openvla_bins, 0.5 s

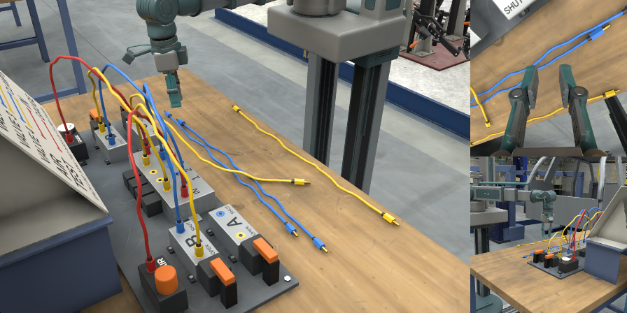R -148 -146 1148, 12 83 55, -3 -55 83, 25. Camera 633, -3 -83 -55

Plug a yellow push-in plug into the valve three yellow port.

213 160 68 128 155 113 65
